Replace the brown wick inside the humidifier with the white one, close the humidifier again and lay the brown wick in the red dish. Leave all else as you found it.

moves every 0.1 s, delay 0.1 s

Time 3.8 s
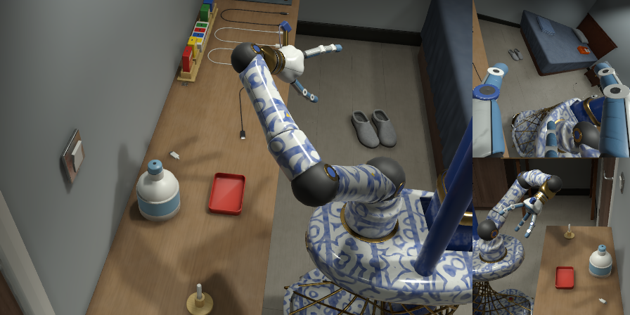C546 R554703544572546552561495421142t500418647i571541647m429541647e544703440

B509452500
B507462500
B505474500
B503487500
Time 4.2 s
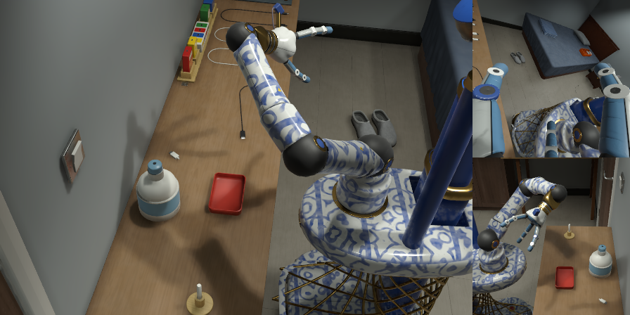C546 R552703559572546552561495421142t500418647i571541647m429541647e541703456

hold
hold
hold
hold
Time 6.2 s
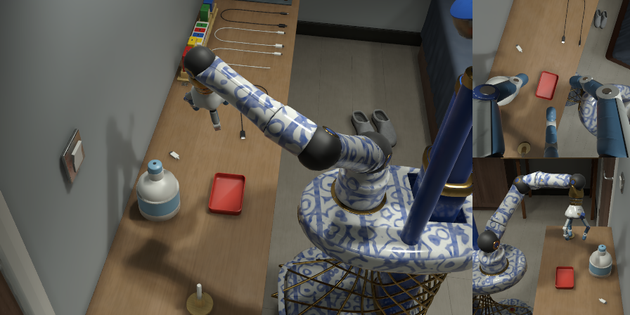C546 R482737520502594534597507475069t500455647i535520647m465520647e547698455

R448525471486485513500t500505499i490494498m510495498
R449524472486485513500t500502500i499499500m501499500
R449524472486485513500t500503500i498499500m503498500
R450524473486486513500t500503500i504502500m497502500
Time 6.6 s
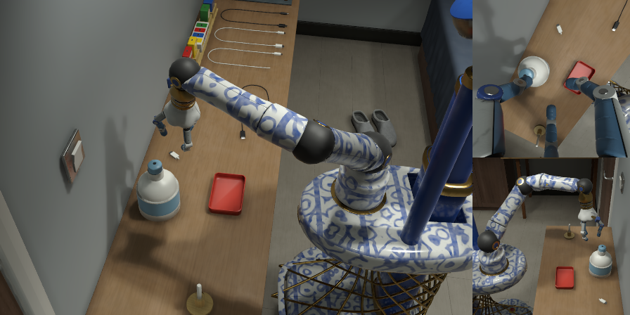C546 R460747507482597514598520493060t500459646i531518646m469518646e543698460

R454523475487488512500m498501500
R465517481490491510500i502501500
R477510488494494507500
R489504495497496504500
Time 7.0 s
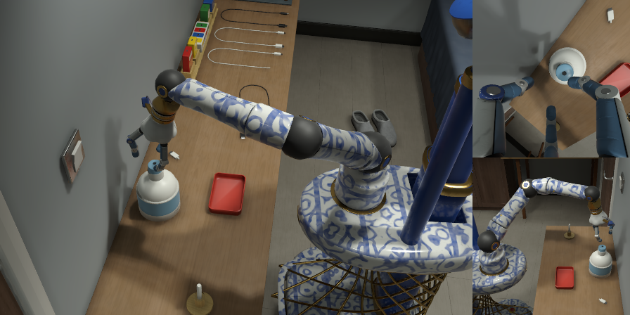C546 R446753500470595500595530502062t500460646i534519646m467519646e539700464

hold
hold
hold
hold
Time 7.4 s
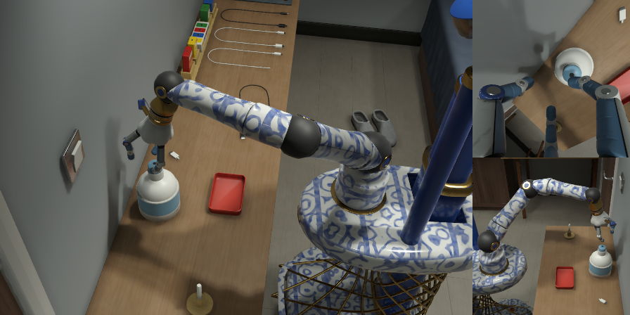C546 R446753500469595499595531502062t500460646i534519646m467519646e538700464

hold
hold
R500500501
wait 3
R502502505500501500500
R505505510500502500500
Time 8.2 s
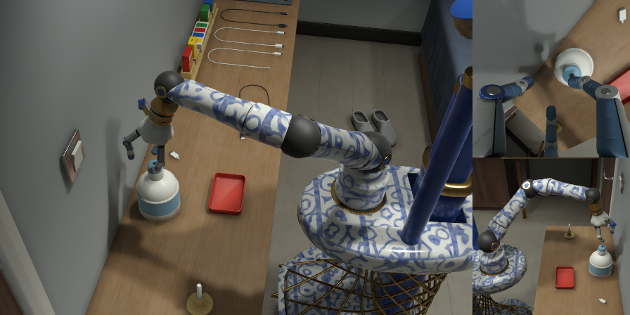C546 R446754501469595499595531502062t500460646i534519646m467519646e538700465

R509510517500504500500
R511517521500505500500
R508525517
R504531509t500502500i498499500m502499500
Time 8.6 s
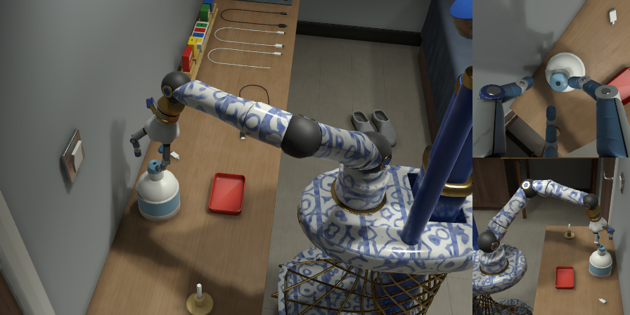C546 R450763509469595501595531497062t500461646i534519646m467519646e538700464

R501532502500501500500t500504500i496498500m504498500
R501529500t500504500m504498500
R501522500t500504500i496498500m504498500
R500515500t500504500i496498500m504498500
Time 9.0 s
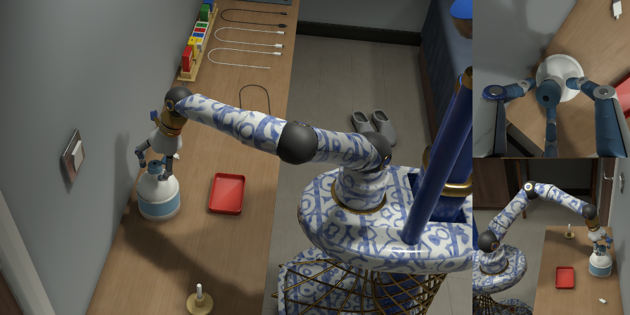C546 R450774509469595501595531496052t500466646i529517646m471517646e537704462

R500508500t500504500i496498500m504498500
Rt500504500i496498500m504498500
Rt500504500i496498500m504498500
Rt500499500i496498500m504498500
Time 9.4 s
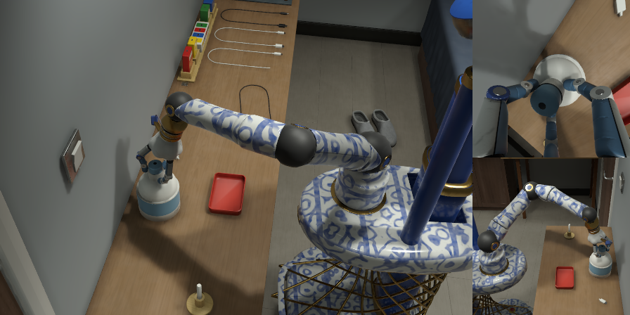C546 R450775509469595501595531496043t500470646i525515646m475515647e536704462

Ri496498500m499500500
Rt500501500i500499500m501499500
Rt500508498i493496497m509495497
Rt500514496i485491493m517491493
Rt500517494i480489490m521488490
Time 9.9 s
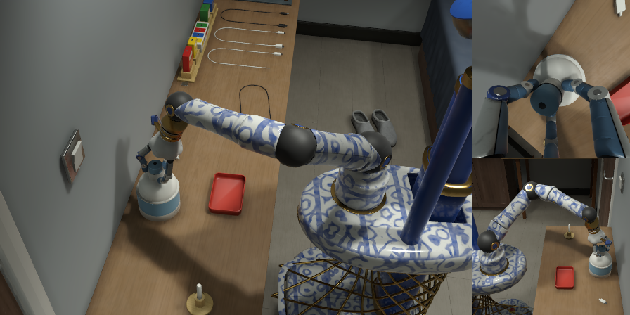C546 R450775509469595501595531496040t500470646i523513646m476514647e536704462

hold
hold
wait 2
R500493500
R500486500e503493503
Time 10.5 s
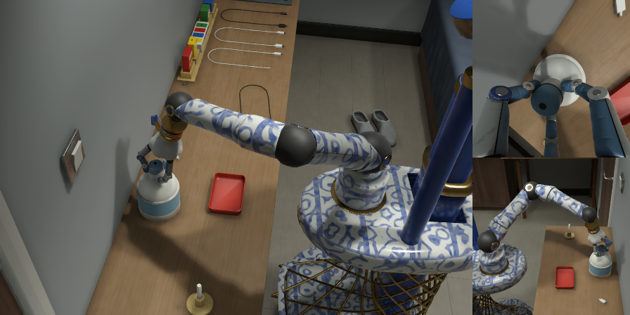C546 R450774509469595501595531496038t500472646i522513646m477514646e536704462

R500476500e505490505
R500469501e505489506
R500471500
R501481500
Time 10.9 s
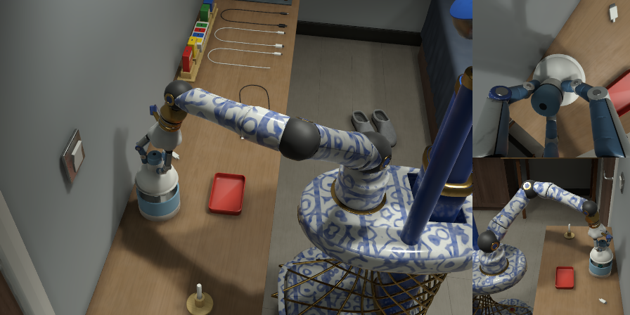C546 R450762509469595501595531496038t500472646i522513646m477514646e538700464

R500490500
hold
hold
hold
R501500492500498500500
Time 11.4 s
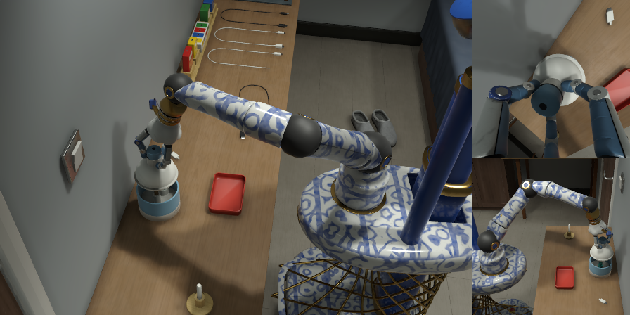C546 R450761509469595501595531496038t500472646i522513646m477514646e539699465

R502500482500496499500
R504499466500493499500
R506499454500491499500
R507499446499489499500
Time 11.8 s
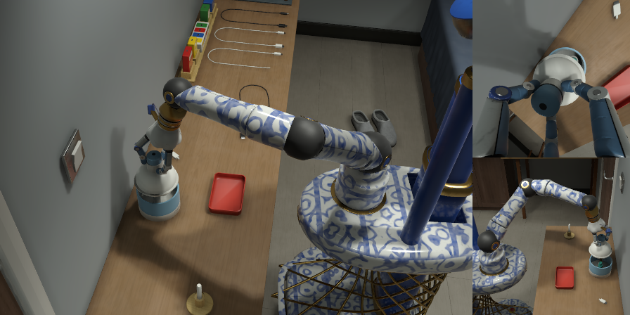C546 R451761499470595499595530503038t500472646i522513646m477514646e543699460

R507501445499489499500
R507508447499489500500
R506518451499490500500
R505531464499492499500
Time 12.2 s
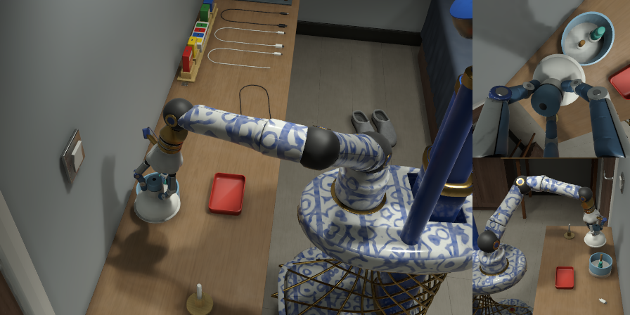C546 R454764474471596493594529519038t500472646i522513646m477514646e549700452

R503541478
R501547490500498500500
R501548497
R501541501
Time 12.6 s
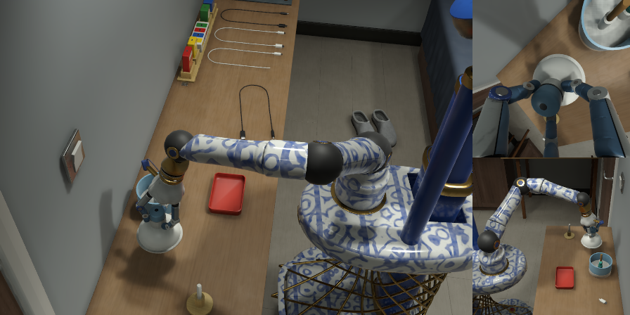C546 R455781467473596492593529524038t500472646i522513646m477514646e548707447

R501531501e494508499
R500519500
R500511500t500511496i485493494m516492493
R500506500t500504499i495497498m505497498
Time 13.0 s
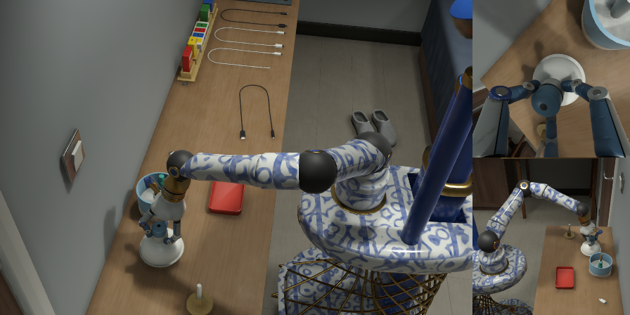C546 R455793467472596492593529523038t500472646i522513646m477514646e546710447

R500503501t500499500i501500500m499500500
R500501501t500499500i501500500m499500500
Rt500498500i501501500m499500500
Rt500498500i502501500m498501500
